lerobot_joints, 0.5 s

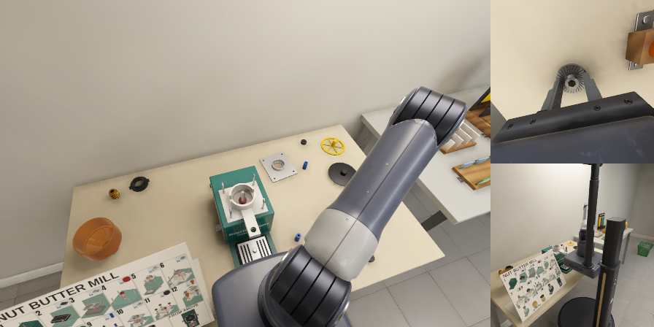R joints 59 69 80 -1 32 -65, 308 -407 22, -1 0 -100, -12 99 0, 39. Torso joints 592. Base. Head -17 53. Camera 12 130 850, 58 -18 -80, -30 -96 0
{"j1.pos": 58.5, "j2.pos": 68.6, "j3.pos": 80.1, "j4.pos": -0.5, "j5.pos": 31.7, "j6.pos": -65.2, "grip.pos": 36, "t1.pos": 592.0, "forward.pos": 0.0, "left.pos": 0.0, "turn_left.pos": 0.0, "pan.pos": -17.2, "tilt.pos": 52.6}

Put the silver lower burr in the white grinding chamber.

{"j1.pos": 58.4, "j2.pos": 68.5, "j3.pos": 80.1, "j4.pos": -0.5, "j5.pos": 31.8, "j6.pos": -65.1, "grip.pos": 15, "t1.pos": 592.0, "forward.pos": 0.1, "left.pos": 0.0, "turn_left.pos": 0.0, "pan.pos": -17.3, "tilt.pos": 52.6}
